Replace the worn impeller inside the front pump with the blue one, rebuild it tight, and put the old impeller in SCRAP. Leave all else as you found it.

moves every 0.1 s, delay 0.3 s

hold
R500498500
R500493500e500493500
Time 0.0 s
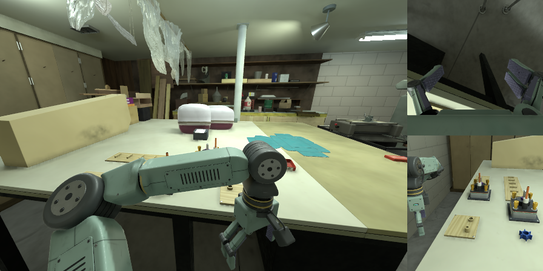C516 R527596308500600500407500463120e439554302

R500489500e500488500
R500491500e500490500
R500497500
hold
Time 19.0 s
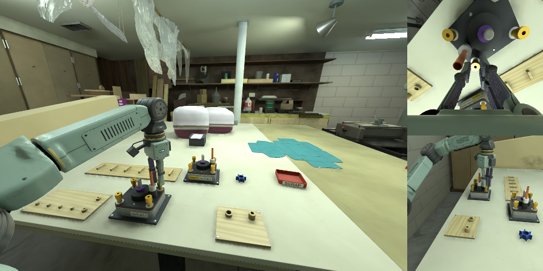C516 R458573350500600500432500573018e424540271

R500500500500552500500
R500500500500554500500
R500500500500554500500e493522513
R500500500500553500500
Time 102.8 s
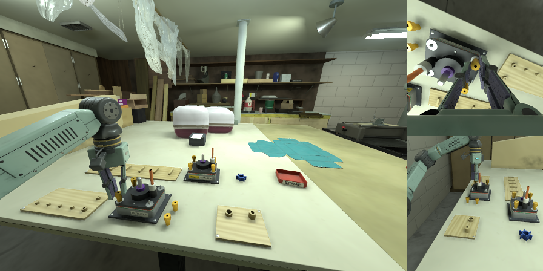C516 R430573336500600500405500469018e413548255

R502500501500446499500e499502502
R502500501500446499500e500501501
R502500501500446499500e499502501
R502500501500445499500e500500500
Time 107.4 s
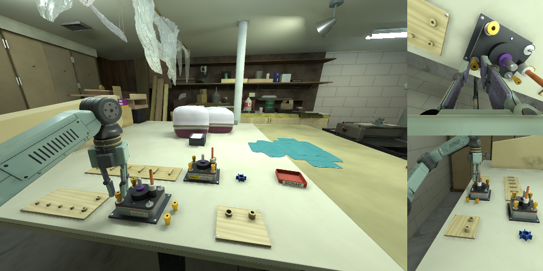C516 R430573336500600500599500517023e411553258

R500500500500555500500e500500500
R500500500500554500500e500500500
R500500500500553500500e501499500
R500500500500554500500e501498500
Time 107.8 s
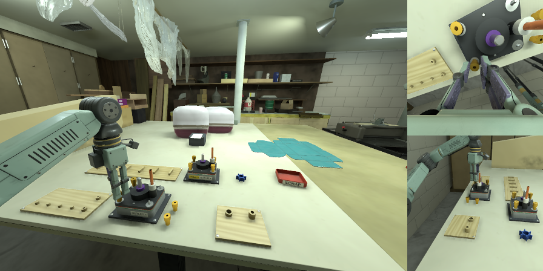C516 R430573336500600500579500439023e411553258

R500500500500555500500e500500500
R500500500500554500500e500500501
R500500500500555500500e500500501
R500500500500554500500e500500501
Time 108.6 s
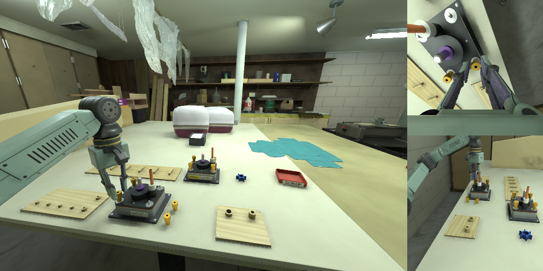C516 R430573336500600500433500425023e411553258

R500500500500532500500
R500500500500510500500
R501500501500481500500e504491495
R501500501500457501500
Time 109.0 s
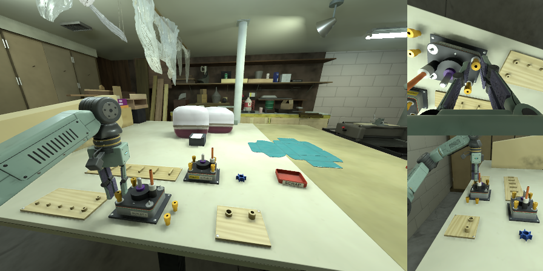C516 R430573336500600500400500496023e411553258

R501500501500446500494
R501500501500445500500
R501500501500446500500
R501500501500445500500e505490495
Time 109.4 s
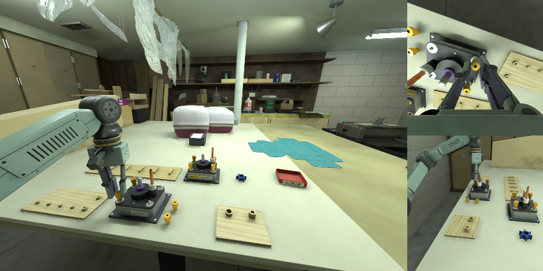C516 R430573336500600500403500475018e412550256

R502500501500444500500e501497498
R502500501500444500500e499501500
R502500501501445500500e499502501
R502500501501445500500e499503501
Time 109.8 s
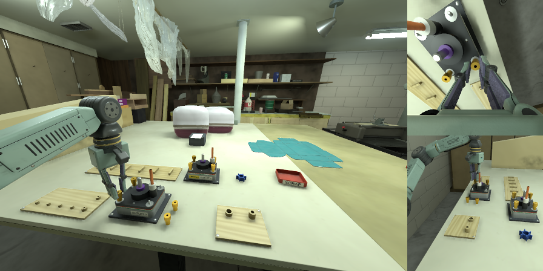C516 R430573336500600500452500412018e415544253

R502500501501445499500e500499499
R502500501501445499500e499501500
R502500501501444499500e500500500
R502500501500444499500e501500500
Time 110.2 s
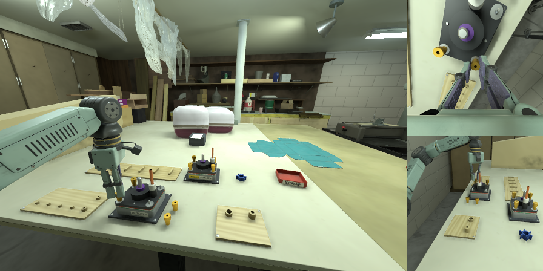C516 R430573336499600500533500406018e415544253

R502500501500445500500e500500501
R502500501501444500500e500498499
R502500501501444500500e499501500
R502500501501446500500e501499500
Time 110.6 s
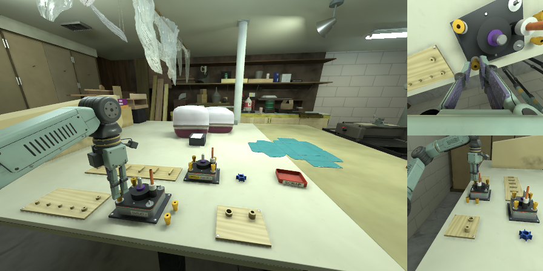C516 R430572336500600500592500460018e415544253

R502500501500444499500e501499500
R502500501500444500500e500501501
R502500501501445500500e499502501
R502500501501444500500e499502501
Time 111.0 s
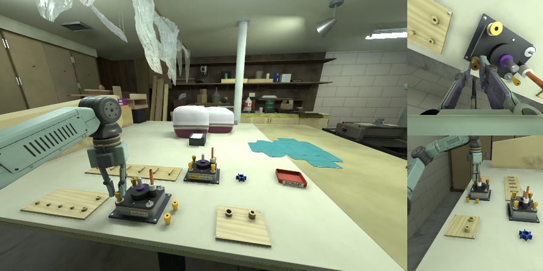C516 R430573336499600500592501540018e416543253

R501500501501445499500e499501501
R501500501501444499500e500499500
R501500501500444500500e500500501
R502500501500445500500e503496499
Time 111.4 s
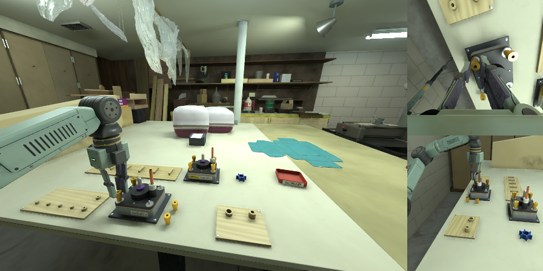C516 R430572336499600500532500595018e415544253

R502500501500445500500
R501500501500449500500e507488495
R501500501501468500500
R501500501501488500500
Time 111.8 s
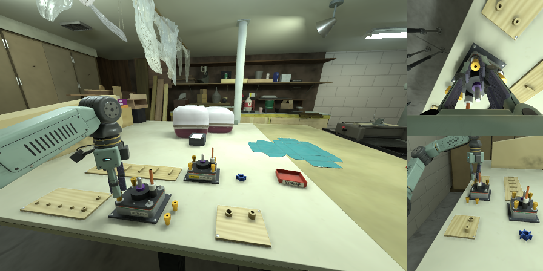C516 R430572336500600500451500587018e416543252

hold
hold
R501500501500501500510
R501500501500506500506
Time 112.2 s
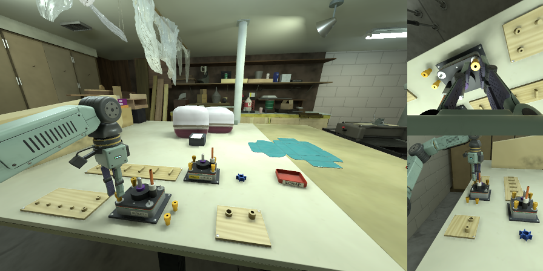C516 R430573336500600500416500554017e418540251

R501500501500524500500
R501500501500544500500e489519509
R501500501500552500500
R500500501500554500500
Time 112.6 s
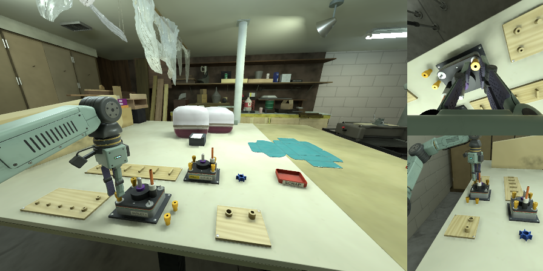C516 R430573336500600500418500557017e418540251

R499500500500553500500
R500500500500554500500
R500501500500554500500e495512507
R500501500500555500500e498505503
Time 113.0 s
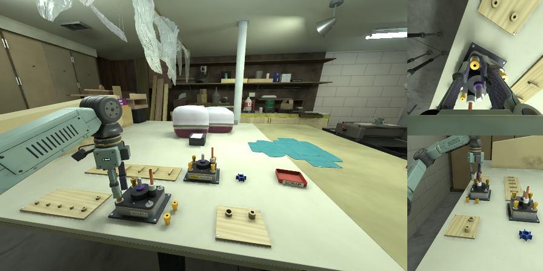C516 R430572336500600500477500597024e413548255

R500500500500555500500e500501501
R500500500500554500500e500500501
R500500500500553500500e500499500
R500500500500554500500e500499500
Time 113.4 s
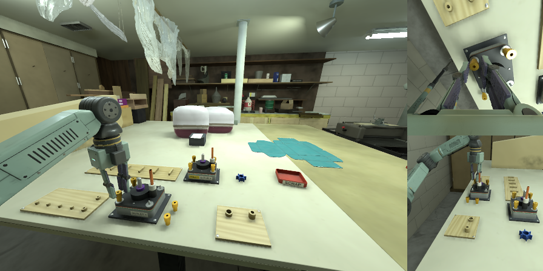C516 R430573336500600500556500583024e411553258

R500500500500554500500e500500500
R500500500500555500500e500500500
R500500500500554500500e500500500
R500500500500553500500e500500500
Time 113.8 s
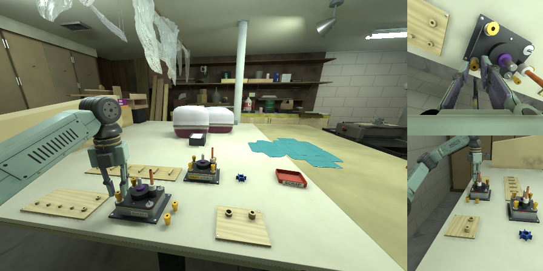C516 R430573336500600500599500517024e411553258

R500500500500555500500e500500500
R500500500500554500500e500500500
R500500500500553500500e500500500
R500500500500553500500e500500500
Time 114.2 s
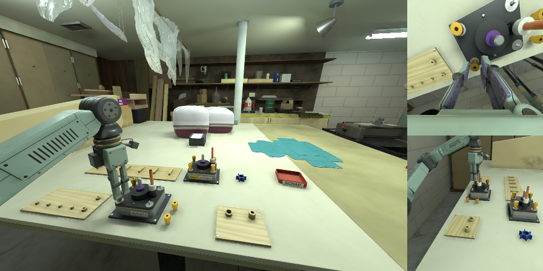C516 R430573336500600500579500439024e411553258

R500500500500554500500e500501500
R500500500500555500500e500501500
R500500500500554500500e501499500
R500500500500554500500e500500499
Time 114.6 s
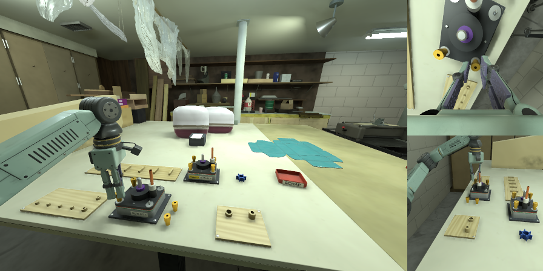C516 R430573336500600500510500400024e411553258

R500500500500553500500e500500500
R500500500500554500500e500499500
R500500500500555500500e500499500
R500500500500550500490e500500500
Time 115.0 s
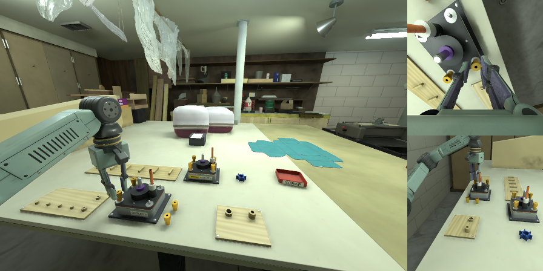C516 R430572336500600500433500426024e411553258

R500500500500532500500
R501500500500509500500
R501499500500481500500e503491495
R501499500500458500500
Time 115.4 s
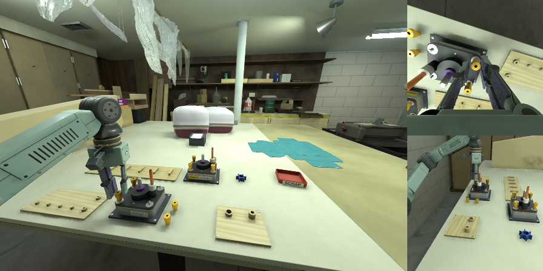C516 R430573336500600500400500496022e411553258

R501499500500447500494
R501499500500445500500e510479489
R502499500500444500500e508485493
R502499500500444500500e505492497
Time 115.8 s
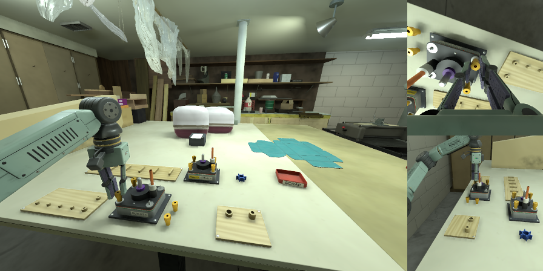C516 R430573336500600500403500476018e412550256

R502499500500445500500e501499500
R502499501500445500500e501499500
R502499501500445499500e500500501
R502499501501445499500e499501501
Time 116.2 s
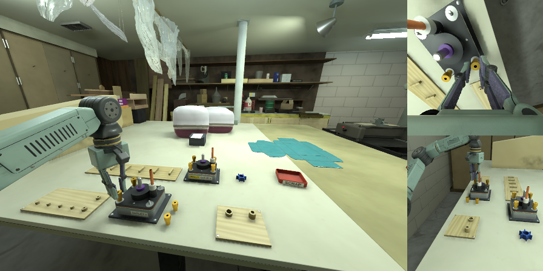C516 R430573336500600500453500412018e415544253

R502499501501446499500e501498499
R502499501501445500500e500500500
R502499501500445500500e500500500
R502499501501446499500e500500500
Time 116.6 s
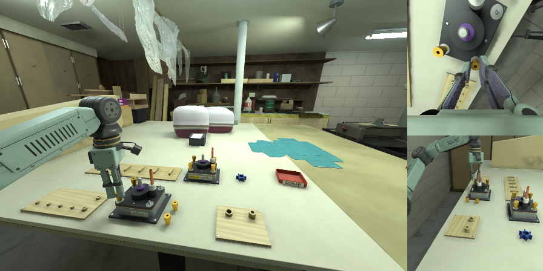C516 R430573336499600500533500406018e415544253

R502499501501446500500e500501500
R502499501501445500500e501498500
R502499501501445500500e500500500
R502499501501445500500e501499500
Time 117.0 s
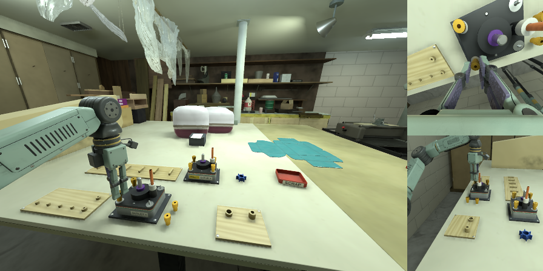C516 R430573336500600500592500461018e415544253

R502499502500446499500e501499501
R502499502500445500500e498503502
R502499501501445500500e499501501
R501499501501444500500e500500499
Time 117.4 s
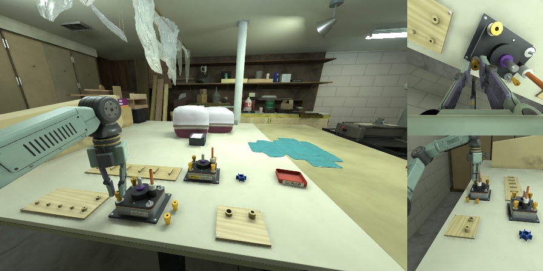C516 R430572336499600500591501541018e416543253

R501499501501445500500e500501501
R501499501501445500500e501498500
R501499501501445500500e500500501
R501499501501445500500
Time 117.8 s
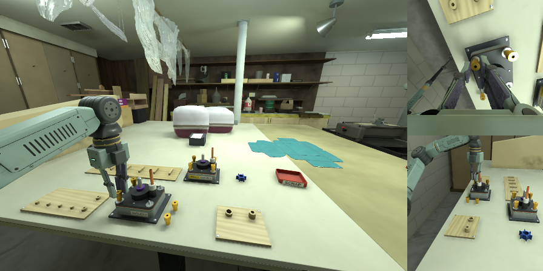C516 R430572336500600500531501595018e415544253

R501499501500445500500e504494498
R501499501500449500500e502497500
R501499501500469500500
hold
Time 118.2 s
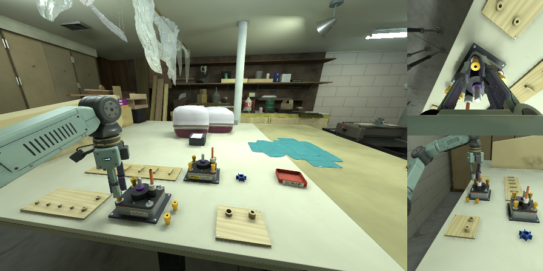C516 R430572336500600500451500587017e416542252

hold
R501499501501500500500
hold
hold
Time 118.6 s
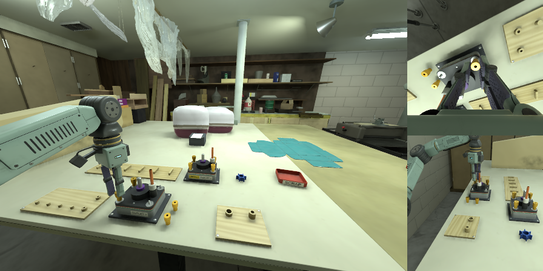C516 R430572336500600500416500554017e417541252

R500500500500500500500
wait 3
R501500501500502500510
R501499501500506500506
R501499501500525500500
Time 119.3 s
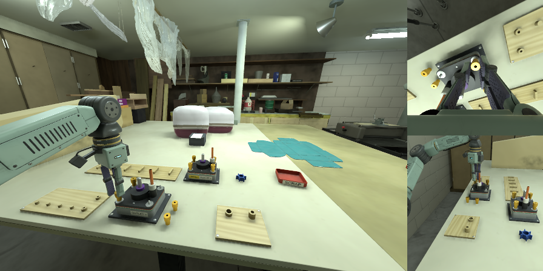C516 R430572336500600500415500553017e417541252

R500500500500544500500
R499501500500552500500
R500501500500553500500
R500500500500553500500e491520512
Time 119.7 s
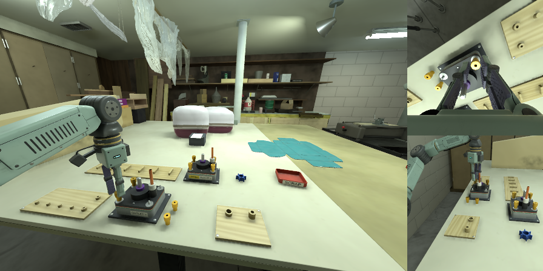C516 R430572336500600500426500567024e416543253

R500500500500554500500e494515510
R500500500500554500500e498506504
R500500500500554500500e500501501
R500500500500555500500e500500500
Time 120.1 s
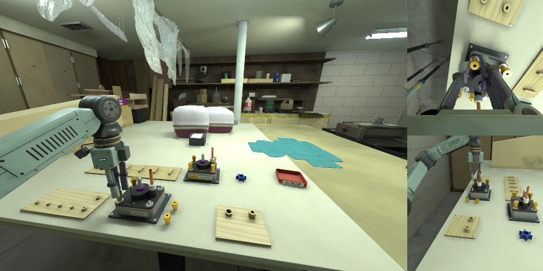C516 R430572336500600500497500600024e412551257

R500500500500554500500e500500500
R500500500500554500500e501498500
R500500500500553500500e501498500
R500500500500553500500e500500500
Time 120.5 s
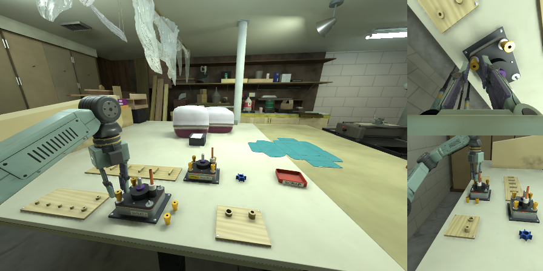C516 R430572336500600500571500571024e411553258

R500500500500554500500e500501500
R500500500500554500500e500501500
R500500500500554500500e500500500
R500500500500555500500e500500499
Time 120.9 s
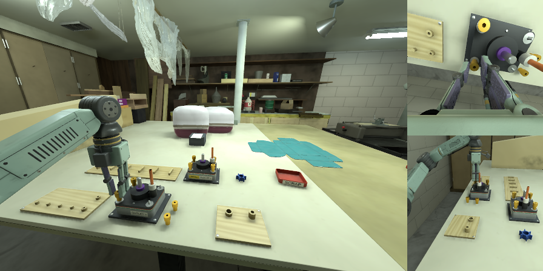C516 R430572336500600500600500496024e411552258

R500500500500553500500e500500499
R500500500500553500500e500500500
R500500500500554500500e500500500
R500500500500554500500e500500500
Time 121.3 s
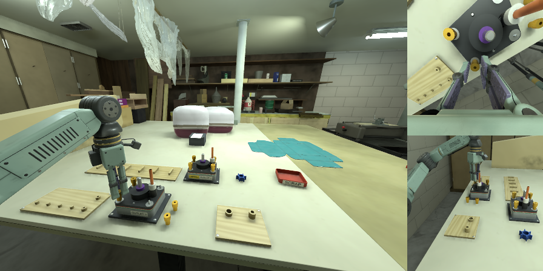C516 R430572336500600500564500423024e411552258

R500500500500554500500e500500500
R500500500500554500500e500500500
R500500500500554500500e500500500
R500500500500554500500e500500500
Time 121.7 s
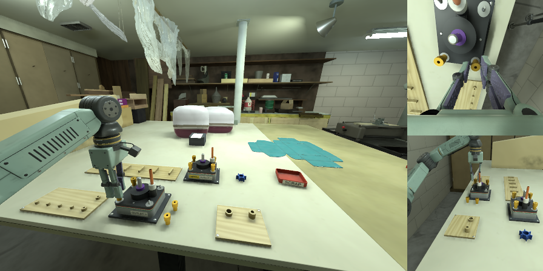C516 R430572336500600500489500401024e411552258

R500500500500555500500e500500500
R500500500500554500500e500500500
R500500500500550500490e500499500
R500500500500533500500
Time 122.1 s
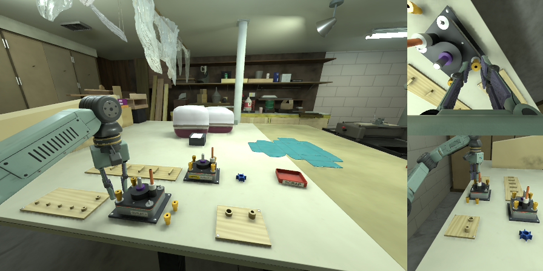C516 R430572336500600500420500441024e411552258

R501500500500511500500
R501500500500481500500e504490495
R501500500500457500500
R501500500500447500494
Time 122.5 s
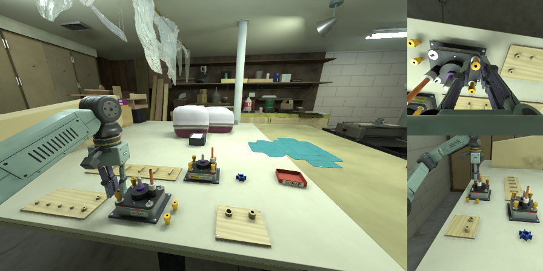C516 R430572336500600500400500505018e411553258

R501500501500444500500
R502500501500444500500e507486494
R502500501500446499500e504492496
R502500501500445499500e501499500
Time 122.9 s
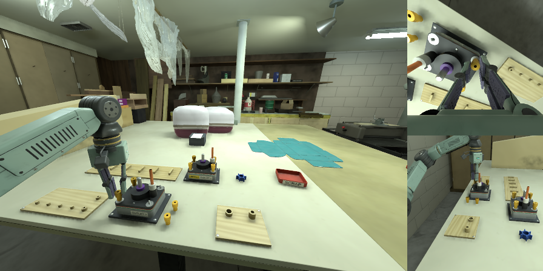C516 R430572336500600500410500457018e413547255

R502500501500444500500e500500500
R502500501500444500500e500500500
R502500501501446499500e499501500
R502500501501444499500e501499499
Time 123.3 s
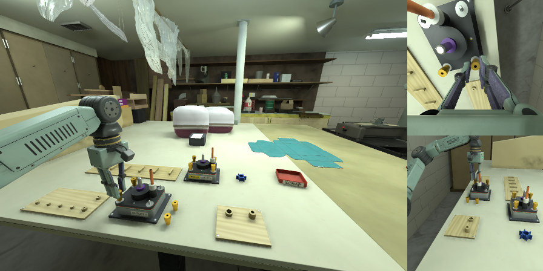C516 R430572336500600500471500404018e416544253

R502500501501445500500e500501500
R502500501500445500500e500500500
R502500501501445500500e500500500
R502500501501445500500e498504502
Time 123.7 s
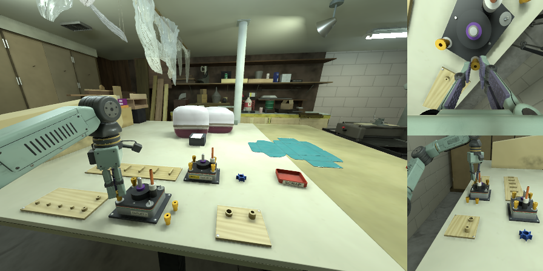C516 R430572336500600500552500415018e416543253

R502500501501444499500e499502501
R502500501501445499500e500499500
R502500501501444500500e499501501
R502500501500444500500e501499500
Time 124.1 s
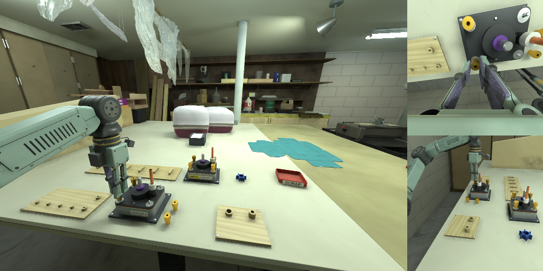C516 R430572336499600500598501480018e415544253

R502500501500446499500e500500501
R502500501501445500500e500499500
R502500501501446500500e500499500
R501500501501445499500e500500501
